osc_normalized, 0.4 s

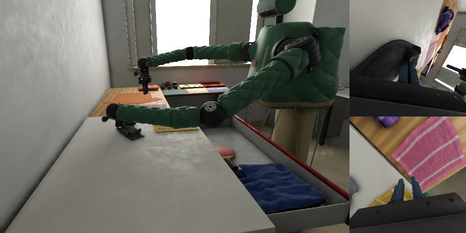R 830 -363 965, -1 0 -100, -46 -89 0, 20. L 961 -49 850, -18 -79 -58, -13 -57 81, 3. Base. Camera 841 1187 1285, -14 -94 -32, -99 15 -2

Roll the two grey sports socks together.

[0.000, -0.003, -0.001, 0.000, 0.000, 0.000, 0.64, 0.003, 0.032, -0.005, -0.012, 0.012, 0.100, 1.00, 0.000, 0.000, 0.000]
